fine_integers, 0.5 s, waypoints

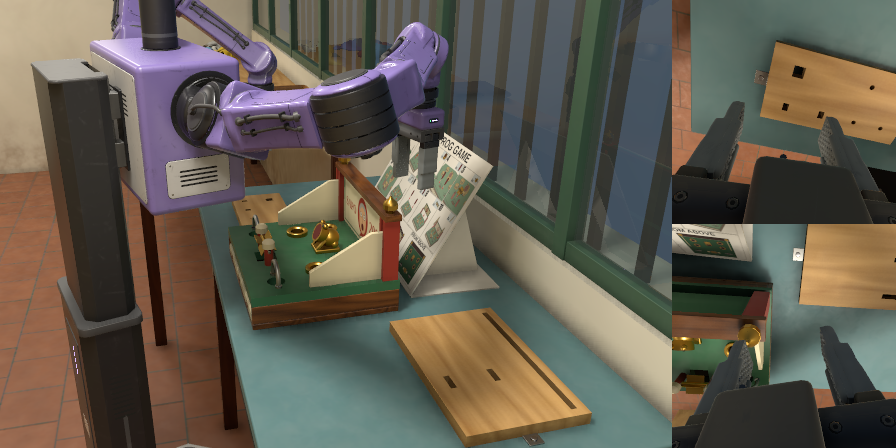R 379 -308 281, 1 1 -100, -1 -100 -1, 63. L 401 369 171, 0 0 -100, -20 -98 0, 69. Base. Camera -299 -1202 653, 47 80 -38, 86 -50 0
37895,-30768,28134,-31351,178,-80,6311,40101,36950,17126,31232,-3125,36,6898,0,0,0

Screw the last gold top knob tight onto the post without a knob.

39877,-36943,28904,-31275,-3078,-27,7012,40103,36965,17095,31237,-3125,31,6898,-9,1,-1
